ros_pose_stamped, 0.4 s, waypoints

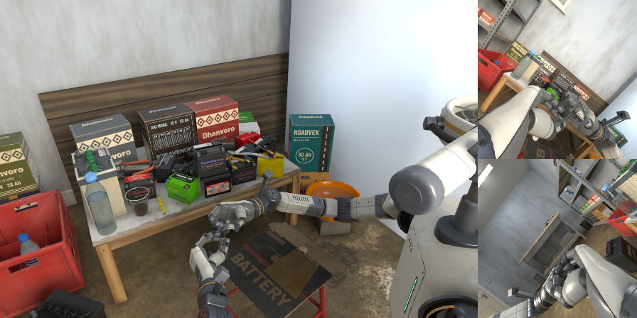R 518 -48 548, -10 99 9, 99 9 12, 0, tips 17 38 106, 19 55 109, 6 44 74, -10 40 66, -21 39 60. L 526 -49 509, -21 -97 -13, -96 23 -18, 10, tips 15 -34 124, 24 -60 124, 6 -59 125, -10 -43 56, -22 -42 51. Camera 300 516 1107, 25 -83 -51, -96 -27 -3
right_pose: {position: {x: 0.5180, y: -0.0482, z: 0.5479}, orientation: {x: -0.420, y: -0.526, z: -0.527, w: 0.518}}
right_gripper: {position: 0.0000}
right_thumb: {thumb_x: 0.0174, thumb_y: 0.0376, thumb_z: 0.1065}
right_index: {index_x: 0.0187, index_y: 0.0553, index_z: 0.1087}
right_middle: {middle_x: 0.0064, middle_y: 0.0436, middle_z: 0.0740}
right_ring: {ring_x: -0.0097, ring_y: 0.0398, ring_z: 0.0662}
right_little: {little_x: -0.0211, little_y: 0.0390, little_z: 0.0596}
left_pose: {position: {x: 0.5261, y: -0.0490, z: 0.5089}, orientation: {x: 0.418, y: -0.623, z: 0.460, w: 0.474}}
left_gripper: {position: 0.0101}
left_thumb: {thumb_x: 0.0153, thumb_y: -0.0343, thumb_z: 0.1242}
left_index: {index_x: 0.0242, index_y: -0.0602, index_z: 0.1245}
left_middle: {middle_x: 0.0058, middle_y: -0.0586, middle_z: 0.1250}
left_ring: {ring_x: -0.0099, ring_y: -0.0429, ring_z: 0.0555}
left_little: {little_x: -0.0221, little_y: -0.0422, little_z: 0.0509}

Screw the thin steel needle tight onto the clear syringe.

right_pose: {position: {x: 0.5179, y: -0.0481, z: 0.5480}, orientation: {x: -0.420, y: -0.526, z: -0.527, w: 0.518}}
right_gripper: {position: 0.0001}
right_thumb: {thumb_x: 0.0184, thumb_y: 0.0417, thumb_z: 0.1025}
right_index: {index_x: 0.0205, index_y: 0.0468, index_z: 0.1032}
right_middle: {middle_x: 0.0064, middle_y: 0.0437, middle_z: 0.0711}
right_ring: {ring_x: -0.0098, ring_y: 0.0398, ring_z: 0.0632}
right_little: {little_x: -0.0211, little_y: 0.0390, little_z: 0.0576}
left_pose: {position: {x: 0.5263, y: -0.0489, z: 0.5089}, orientation: {x: 0.419, y: -0.623, z: 0.460, w: 0.474}}
left_gripper: {position: 0.0000}
left_thumb: {thumb_x: 0.0170, thumb_y: -0.0573, thumb_z: 0.1152}
left_index: {index_x: 0.0231, index_y: -0.0522, index_z: 0.1216}
left_middle: {middle_x: 0.0053, middle_y: -0.0452, middle_z: 0.1184}
left_ring: {ring_x: -0.0099, ring_y: -0.0430, ring_z: 0.0552}
left_little: {little_x: -0.0217, little_y: -0.0422, little_z: 0.0510}
